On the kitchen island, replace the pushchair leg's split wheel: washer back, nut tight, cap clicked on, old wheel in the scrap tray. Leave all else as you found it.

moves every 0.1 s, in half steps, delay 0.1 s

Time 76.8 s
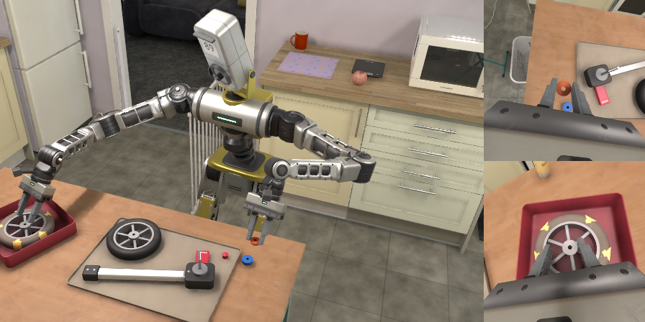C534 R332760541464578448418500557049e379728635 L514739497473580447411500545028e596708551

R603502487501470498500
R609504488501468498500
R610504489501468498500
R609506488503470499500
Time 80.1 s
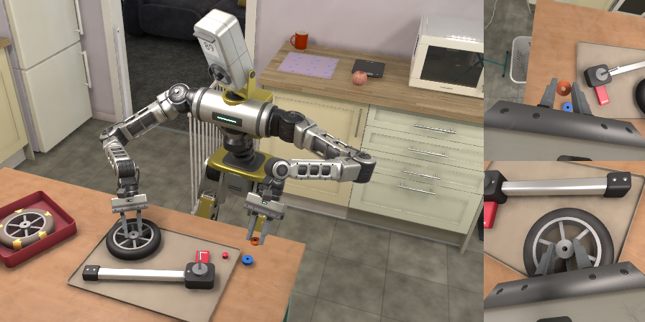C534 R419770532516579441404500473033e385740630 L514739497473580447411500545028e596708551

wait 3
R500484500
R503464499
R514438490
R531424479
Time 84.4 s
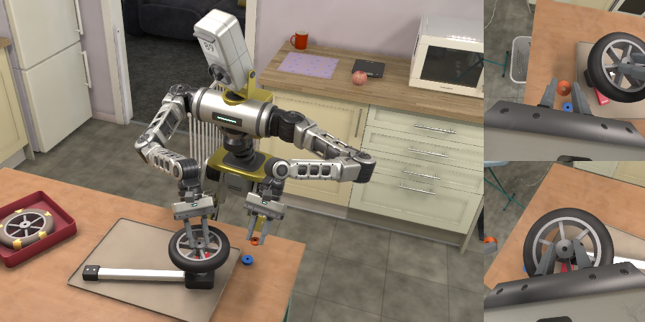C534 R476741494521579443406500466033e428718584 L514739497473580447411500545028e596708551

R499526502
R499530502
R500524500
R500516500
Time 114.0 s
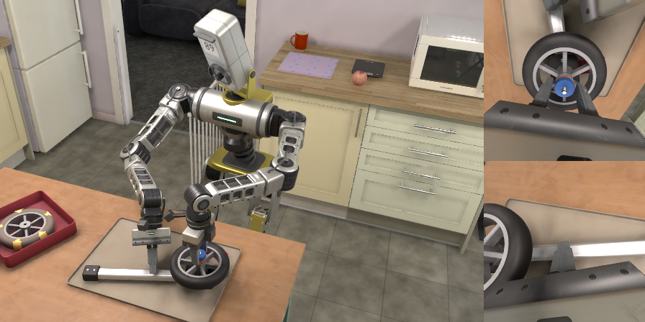C534 R441769493508576436401500487000e412735596 L475753495500600500529500596043e534706535

L501502498500394500500
L500502500500392500500
L499502497500392500500
L499502497500392500500
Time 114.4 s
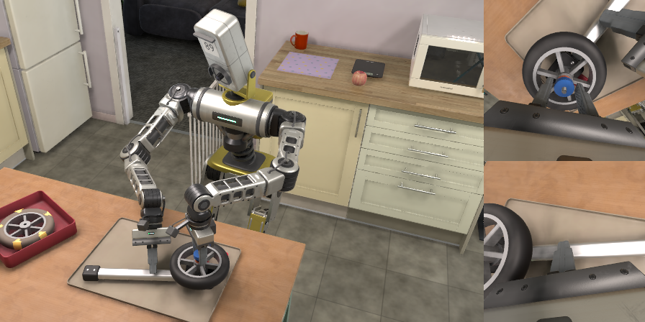C534 R441769493508576436401500487000e412735596 L475753496500600500442500581043e535706535

L499502497500392500500
L499502497500394500500
L499502497500394500500
L498502499500392500500
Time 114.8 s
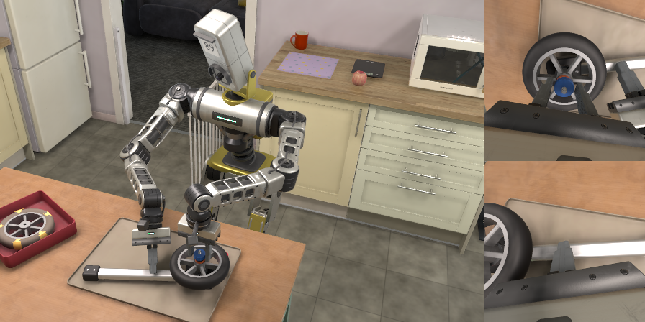C534 R441769493508576436401500487000e412735596 L475753495500600500403500524043e535706535

L500502500500392500500
L501502498500392500500
L499502497500392500500
L499502497502392501500
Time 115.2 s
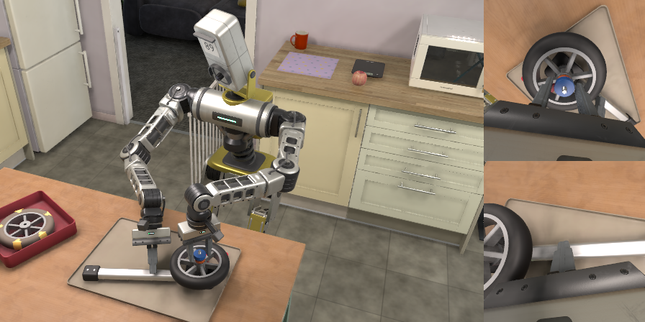C534 R441769493508576436401500487000e412735596 L475753495500600499416500446043e535707535

L498502499502394501500
L501502498501394498500
L499502497501398498500
L499502497500424500500
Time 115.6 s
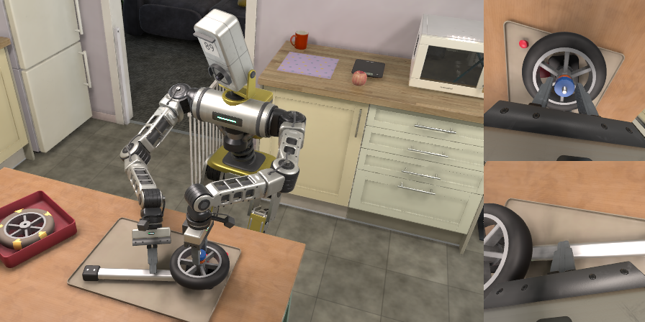C534 R441769493508576436401500487000e412735596 L475753495500600500480500402043e535707535

L498502499500454500500
L498502499500478500500
hold
hold
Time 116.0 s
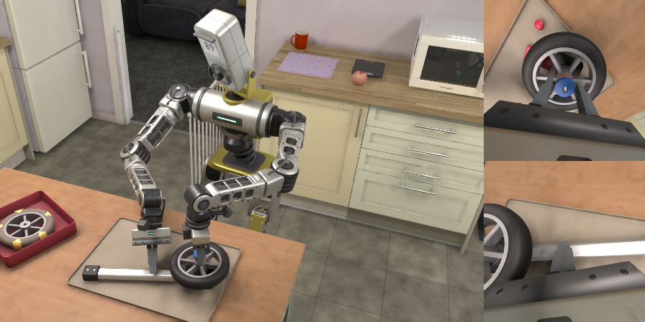C534 R441769493508576436401500487000e412735596 L475754495500600500521500402043e534708535

L499502497500502500460
L499502497500502500460
L501502498500500500465
hold
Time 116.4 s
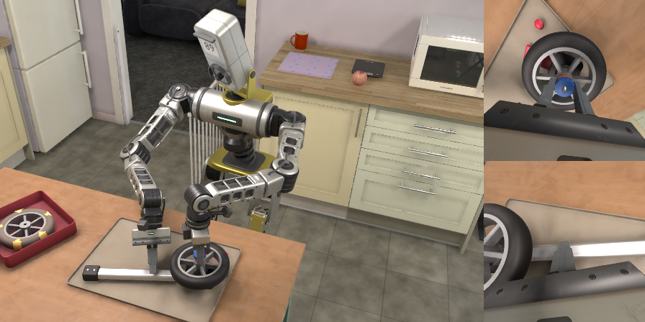C534 R441769493508576436401500487000e412735596 L475754495500600500520500402034e534708535

hold
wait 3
L501502498500526500500
L501502498500556500500
L501502498500582500500
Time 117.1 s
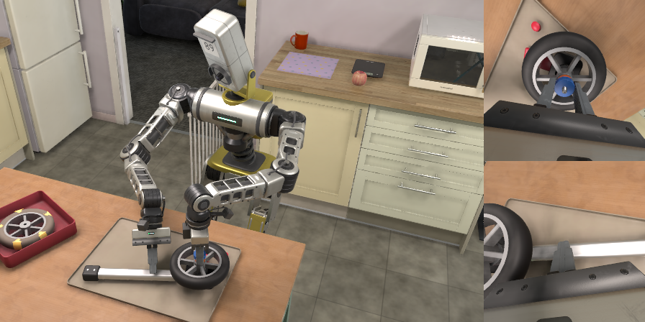C534 R441769493508576436401500487000e412735596 L475754495500600500507500400034e535708535

L501502498500600500500
L501502498500606500500
L499502497501606498500
L499502497501608498500
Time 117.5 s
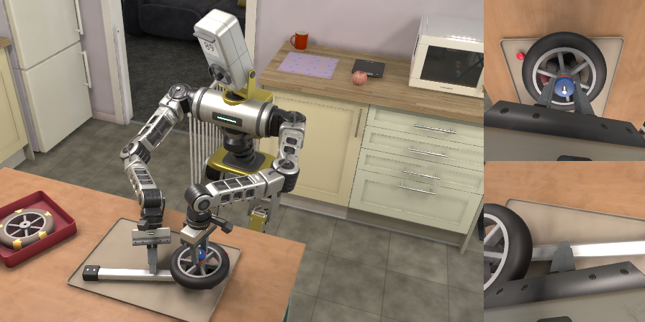C534 R441769493508576436401500487000e412735596 L475754496500600500431500428034e535707535

L499502497500608500500
L499502497500608500500
L499502497500608500500
L499502497500606500500
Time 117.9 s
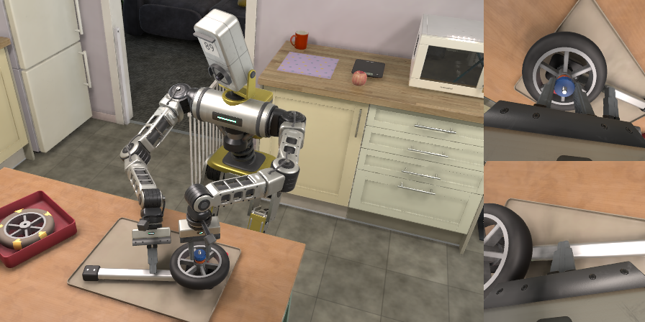C534 R441769493508576436401500487000e412735596 L475754496500600500400500501034e535707535

L498502496500606500500
L498502496500608500500
L498502496500608500500
L498502496500608500500
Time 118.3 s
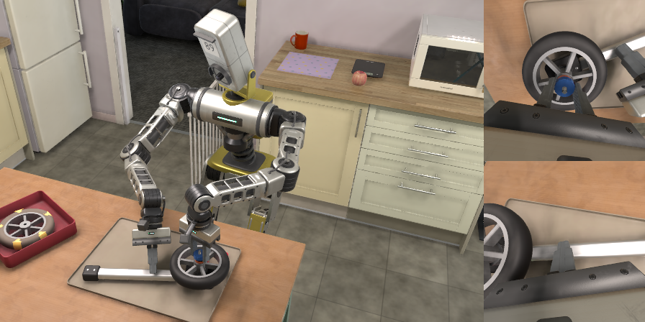C534 R441769493508576436401499487000e412735596 L476754496500600500425500566034e535706535

L498502496500608500500
L497502498500608500500
L497502498500608500500
L497502498500608500500
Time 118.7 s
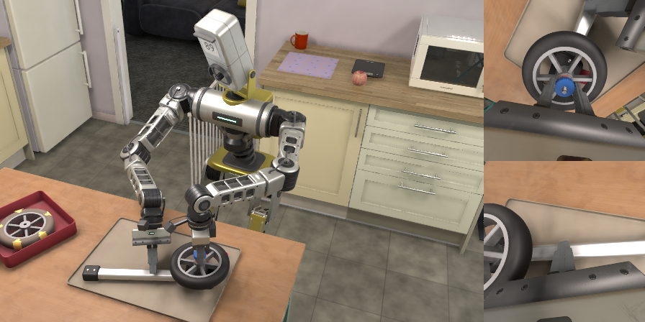C534 R441769493508576436401499487000e412735596 L476754495500600500506500600034e535706535

L497502498500608500500
L497502498500608500500
L497502498500606500500
L498502499500606500500
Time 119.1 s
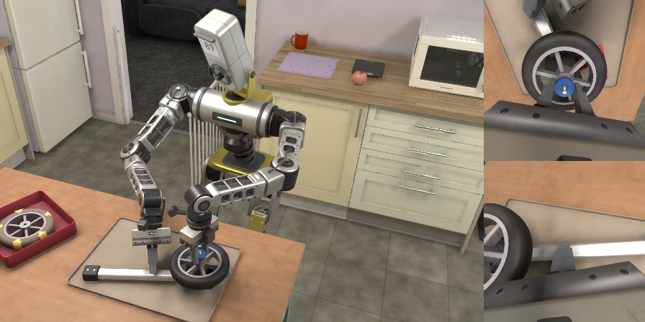C534 R441769493508576436401499487000e412735596 L476754495500600500576500565034e535706535

L497502501500608500500
L497502501500608500500
L497502501500608500500
L498502499500608500500
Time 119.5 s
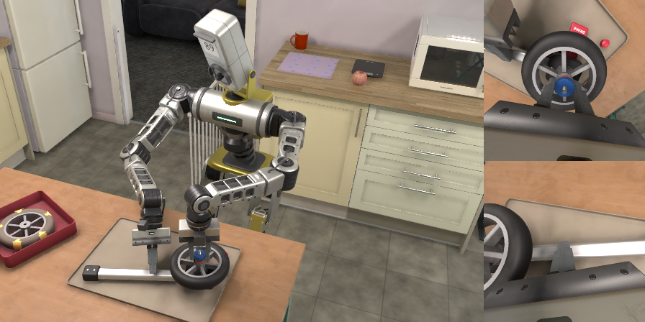C534 R441769493508576436401500487000e412735596 L475754495500600500600500490034e535705535

L498502499500604500500
L500502500500576500500
L500502500500546500510
L500502500500522500500
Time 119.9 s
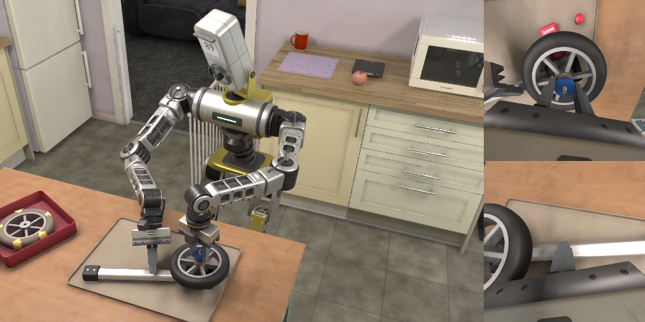C534 R441769493508576436401500487000e412735596 L475754495500600500580500440034e535705535

hold
hold
L499502497500496500500
L499502497500474500500
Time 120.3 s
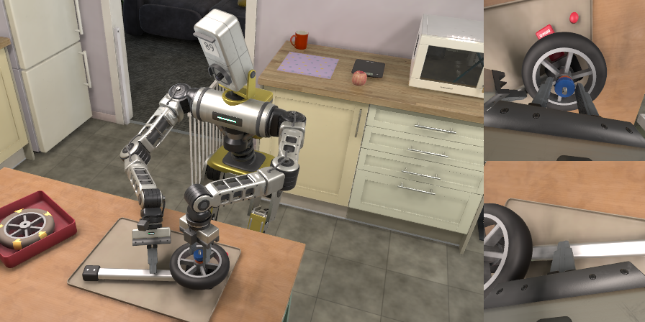C534 R441769493508576436401500487000e412735596 L475754495500600500577500436044e535705535

L499502497502446501500
L499502497502420501500
L499502497500402500500
L498502499500394500500
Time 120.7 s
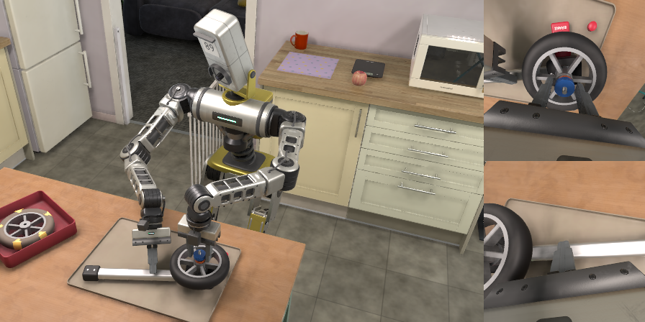C534 R441769493508576436401500487000e412735596 L475754495500600500597500476044e535706535

L498502499500392500500
L501502498500392500500
L501502498500392500500
L499502497502392501500
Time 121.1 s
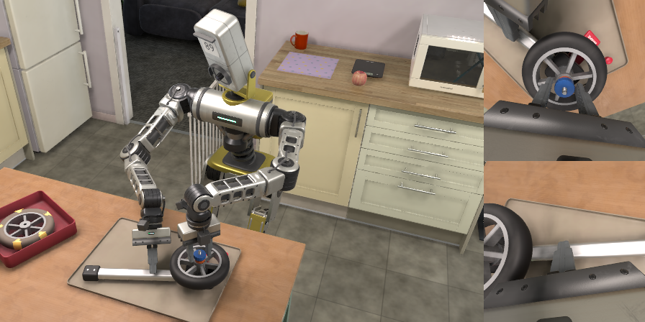C534 R441769493508576436401500487000e412735596 L475754495500600499578500562044e535706535

L498502499502394501500
L498502499500394500500
L499502497500392500500
L499502497500392500500
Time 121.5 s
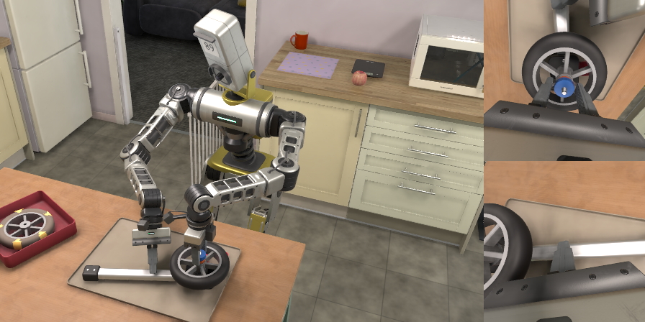C534 R441769493508576436401500487000e412735596 L475754495500600500519500598044e535706535

L499502497500392500500
L498502499500392500500
L500502500502394501500
L500502500502394501500
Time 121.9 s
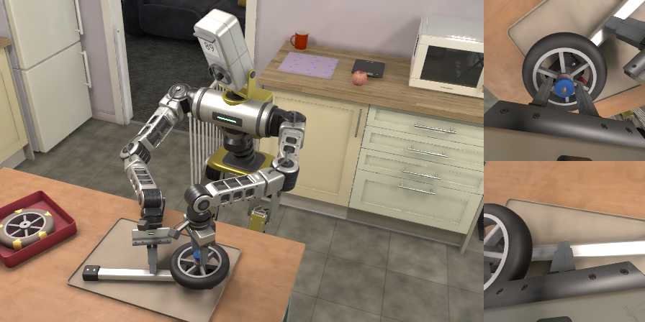C534 R441769493508576436401500487000e412735596 L475754495500600500442500581044e535706535

L499502497500392500500
L499502497501392498500
L499502497500392500500
L499502497500392500500
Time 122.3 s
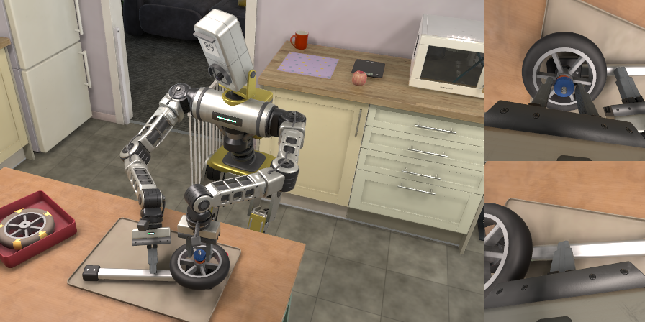C534 R441769493508576436401500487000e412735596 L475754495500600500400500504044e535707535

L499502497500394500500
L498502499500394500500
L498502499500392500500
L499502497500392500500e498508499
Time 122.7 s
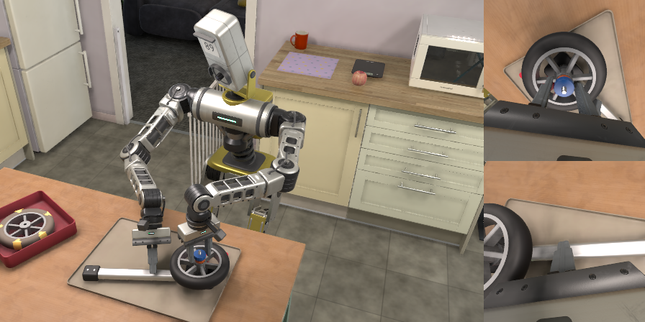C534 R441769493508576436401500487000e412735596 L475754495500600499421500438044e535707535

L499502497502392501500
L501502498502392501500
L501500498501398498500
L498502499501426498500
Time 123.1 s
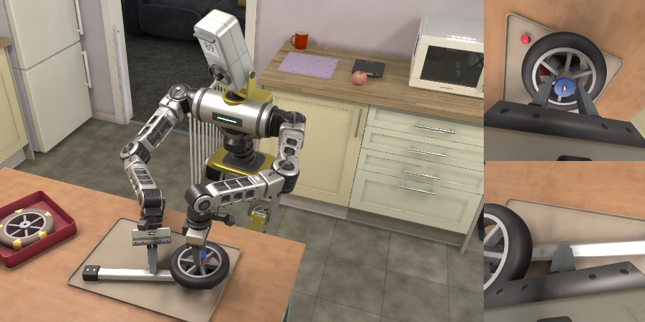C534 R441769493508576436401500487000e412735596 L476754495500600500499500400044e535708535

L498502499500456500500
L499502497500478500500
L499502497
hold
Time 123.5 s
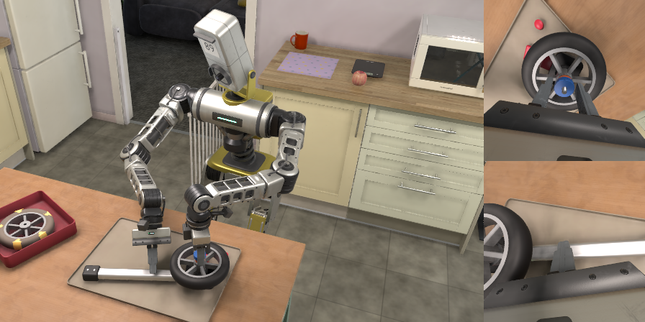C534 R441769493508576436401500487000e412735596 L475754495500600500521500402044e534708535

L498502499500502500460
L499502497500502500460
L499502497500500500465
hold
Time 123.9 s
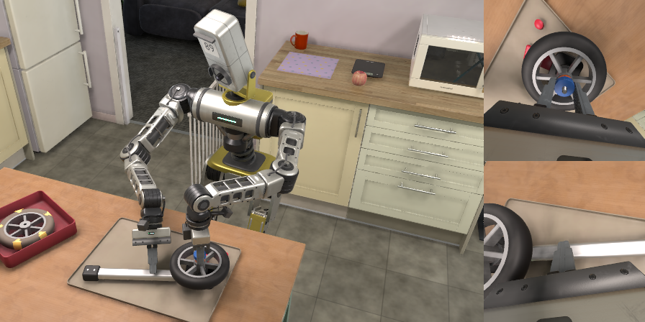C534 R441769493508576436401500487000e412735596 L475754495500600500520500402034e534708535

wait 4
L501502498500526500500
L501502498500554500500
L499502497500580500500
R499502497500500500500 L499502497500496500500
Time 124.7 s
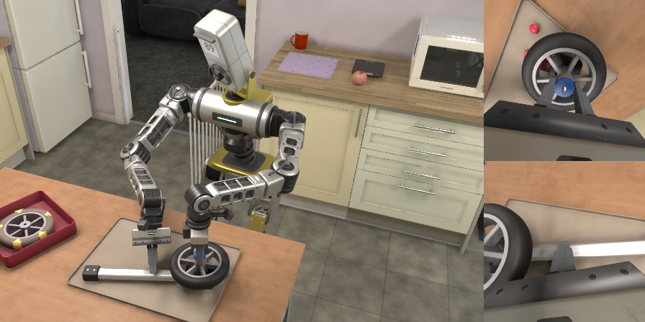C534 R441769493508576436401500487000e412735596 L476754495500600500503500400034e535708535

hold
hold
hold
hold
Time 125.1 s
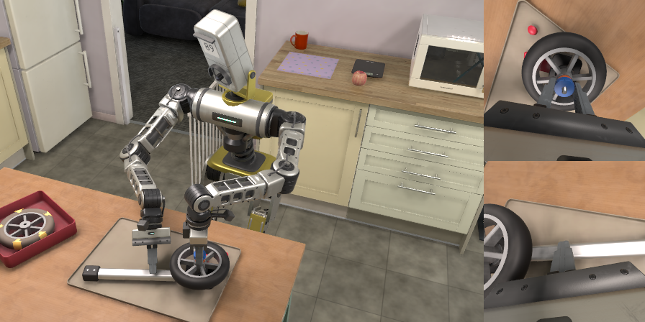C534 R441769493508576435401500487000e412735596 L475754495500600500504500400034e535708535

R500508500
R500512500
R500516500 L501502498500508500500
R500520500 L501502498500518500500
R500522500 L501502498500526500500
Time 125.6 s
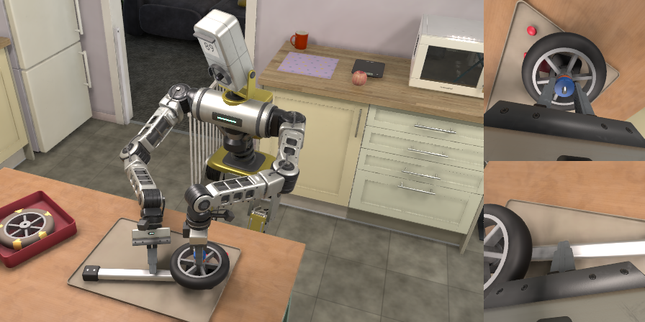C534 R441769493508575435401499487000e412735596 L475754495500600500500500400034e535708535

L499502497500530500500
L499502497500532500500
L499502497500530500500
L498502499500528500500
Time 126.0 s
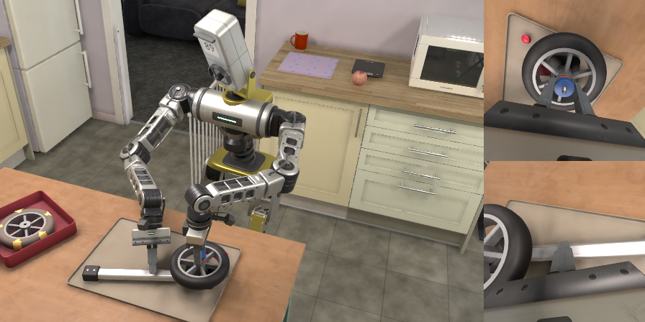C534 R441769493508575434401499487000e412736596 L476754495500600500480500402034e535708535

L498502499500524500500
hold
hold
L498502499501530498500
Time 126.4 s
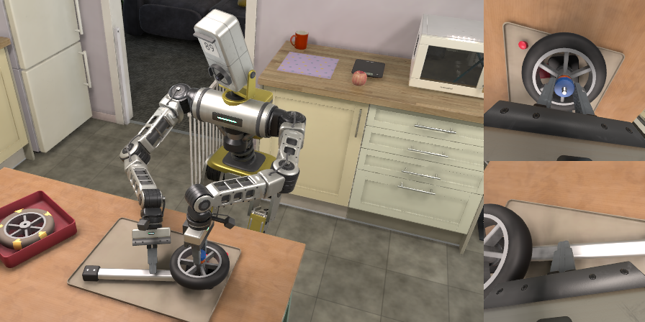C534 R441769493508575434401499487000e412736596 L475754495500600500469500405034e535708535

L498502499501558498500
L498502499500580500500
L501502498500592500500
R499502497500500500500 L499502497500470500500
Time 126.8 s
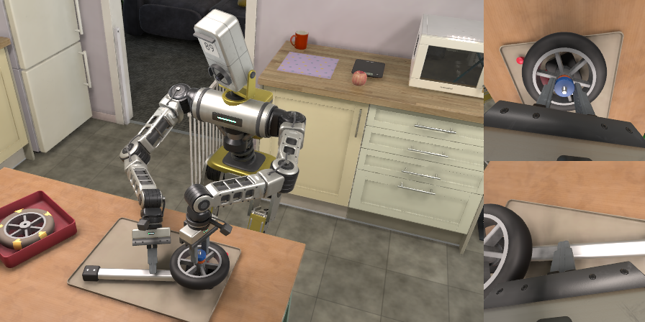C534 R441769493508575434401499487000e412736596 L475754495500600500426500433035e535708535

hold
hold
hold
hold
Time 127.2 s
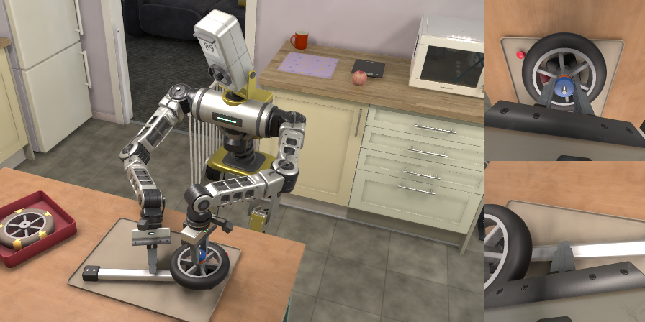C534 R441769493508575434401499487000e412736597 L475754495500600500449500414034e535708535

R500512500
R500520500 L499502497500502500500
R500522500 L499502497500510500500
L499502497500520500500
L499502497500526500500
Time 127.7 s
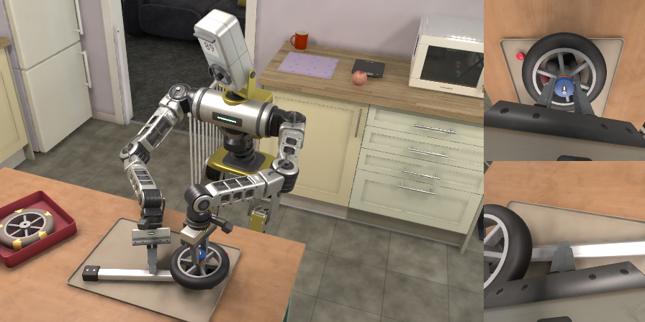C534 R441769493508574433401499487000e411736597 L475754495500600500443500418034e535708535

L499502497501530498500
L499502497501530498500
L499502497500530500500
L499502497500526500500
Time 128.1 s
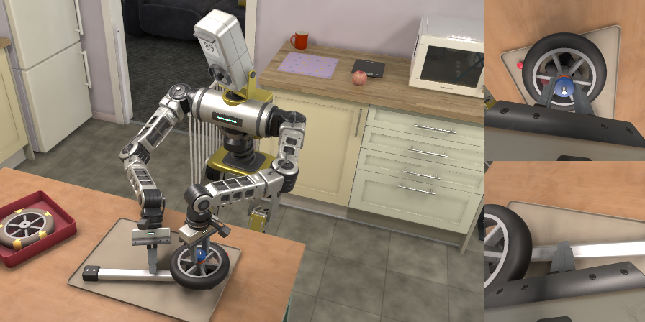C534 R441769493508574433401499487000e411736597 L475754495500600500429500430034e534708535

L499502497501520498500
hold
hold
hold
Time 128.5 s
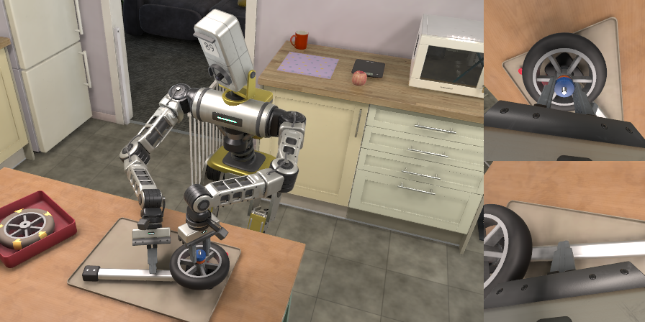C534 R441769493508574433401499487000e411736597 L475754495501600500421500438033e534707535

L498502499502530501500
L498502499502558501500
L499502497500584500500
R499502497500500500500 L499502497500488500500
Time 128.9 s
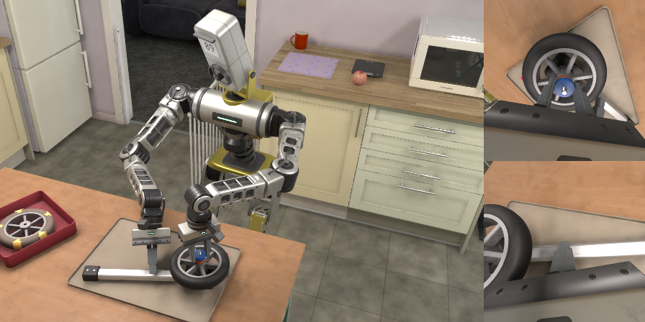C534 R441769493508574433401499487000e411736597 L475754495500600500405500469035e534707535

hold
hold
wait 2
R500512500
R500520500
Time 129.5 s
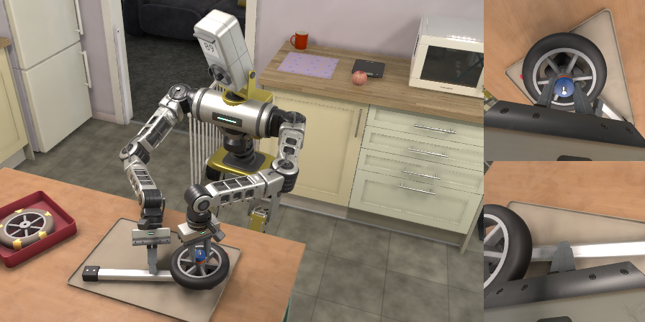C534 R441769493508574433401499487000e411736597 L475754495500600500414500449034e535707535

L499502497500508500500
R500522500 L498502499500518500500
L499502497500526500500
L499502497500530500500
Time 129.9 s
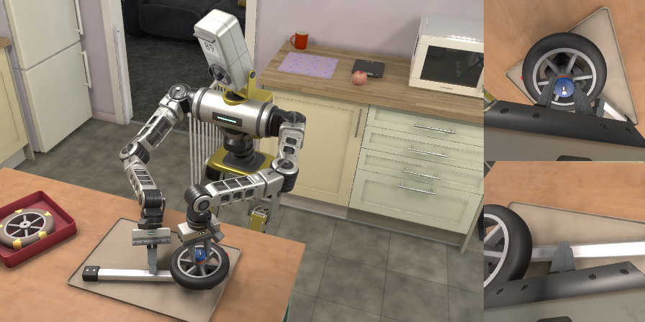C534 R441769493508573432401499487000e411737597 L475754495500600500411500455034e534707535

L499502497500532500500
L499502497500530500500
L499502497500526500500
L500502500500522500500
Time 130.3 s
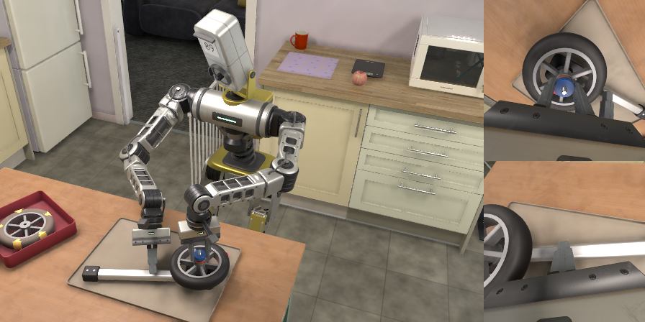C534 R441769493508572432401499487000e411737597 L475754495500600500403500475034e534707535

hold
L501502498503506499500
hold
hold
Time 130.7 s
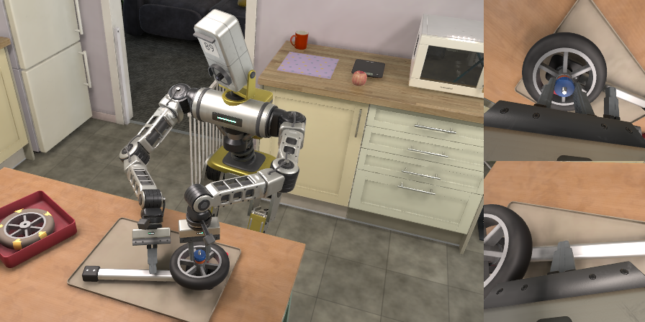C534 R441769493508572432401499487000e411737597 L475754495500600500401500484034e535707535

L499502497500528500500
L499502497500556500500
L500502500500580500500
R499502497500500500500 L499502497500492500500
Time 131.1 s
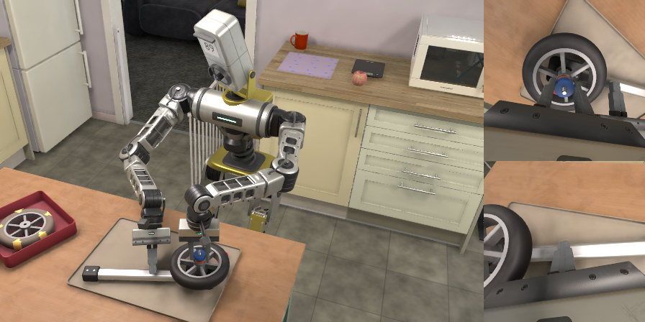C534 R441769493508572432401499487000e411737597 L475754495500600500400500501034e535707535

L501502496500456500500
hold
hold
hold
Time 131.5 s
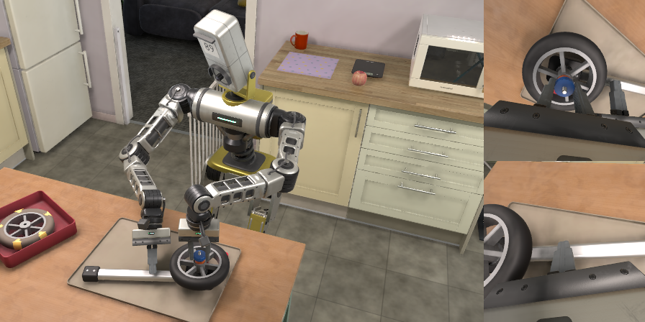C534 R441769493508572431401499487000e411737597 L475754495500600500400500499034e535707535

R500512500
R500518500 L499502497500500500500
R500520500 L499502497500508500500
L499502497500520500500
L499502497500526500500
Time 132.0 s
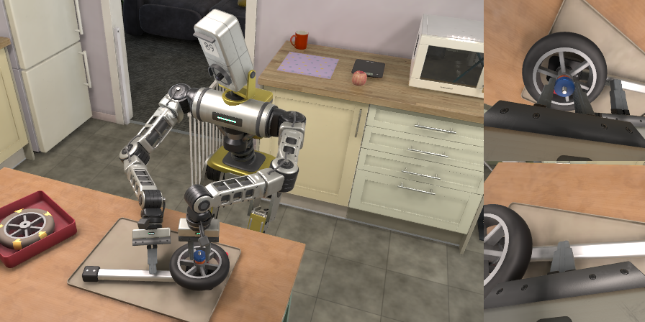C534 R441769493508571430401499487000e411737598 L475754495500600500400500505034e534707535

L499502497500530500500
L499502497500532500500
L499502497500530500500
L498502499500526500500
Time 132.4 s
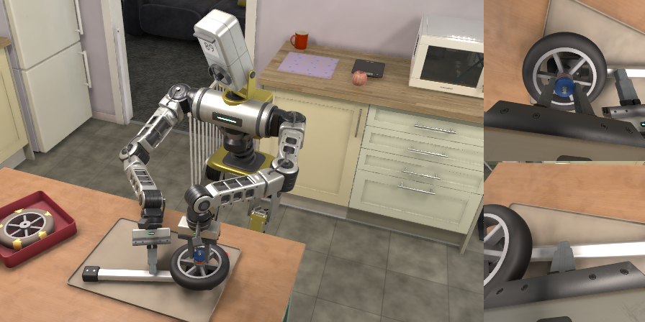C534 R441769493508571430401499487000e411737598 L475754495500600500403500526034e534707535

L500502500500522500500
L501502498500514500500
L499502497
hold
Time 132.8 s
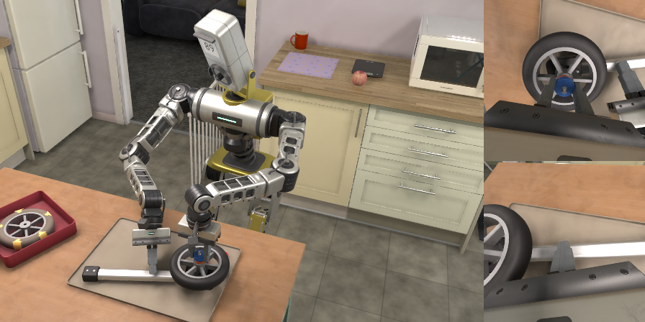C534 R441769493508571430401499487000e411737598 L475754495500600499406500535034e535707535

hold
L499502497502528501500
L499502497500554500500
L499502497500576500500
L500502500501592498500
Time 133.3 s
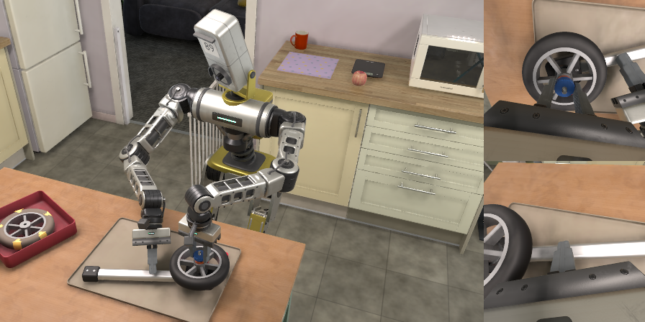C534 R441769493508571430401499487000e411737598 L475754495500600499417500556034e535707535

R499502497500500500500 L499502497500468500500
hold
hold
hold
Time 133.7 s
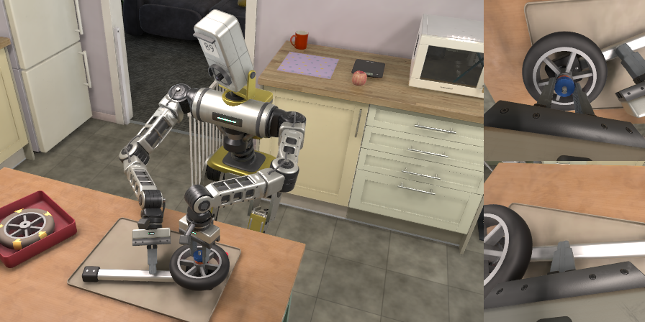C534 R441769492508571430401499487000e411737598 L475754495500600500416500554034e535707535

hold
R500510500
R500518500 L499502497499500502500
R500520500 L499502497500508500500
L499502497500518500500
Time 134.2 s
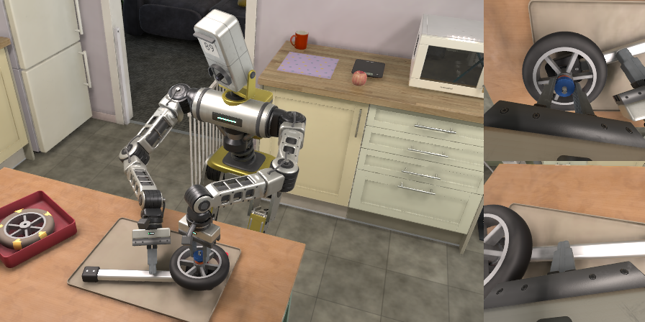C534 R441769492508570429401499487000e411737598 L475754495500600500414500552034e535707535

L499502497500526500500
L499502497500530500500
L499502497500532500500
L499502497500530500500
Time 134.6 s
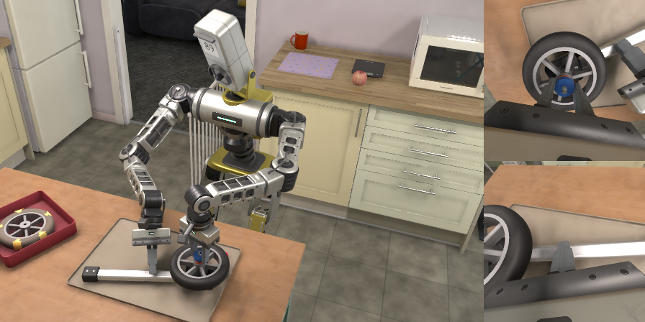C534 R441769492508570429401498487000e411738598 L475754495500600500425500566034e535707535

L499502497500524500500
L499502497500518500500
L499502497500512500500
hold
